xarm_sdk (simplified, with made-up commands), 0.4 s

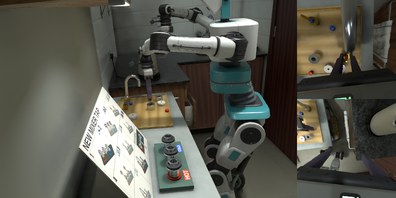R 400 -241 1070, 0 0 -100, 0 -100 0, 128. L 479 35 877, 0 0 -100, 29 -96 0, 24. Base. Camera 188 1274 1367, 22 -90 -37, -98 -20 -9
right.set_servo_cartesian([400.1, -240.5, 1070.2, 180.0, 0.0, -0.1])
right.set_gripper_position(850)
left.set_servo_cartesian([479.1, 34.9, 876.5, -179.9, 0.0, 17.1])
left.set_gripper_position(161)
base.move(0.0, 0.0, 0.0)

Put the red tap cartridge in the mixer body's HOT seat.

left.set_servo_cartesian([478.9, 36.4, 885.5, -180.0, 0.0, 17.1])
left.set_gripper_position(103)
base.move(-0.2, 0.0, 0.0)
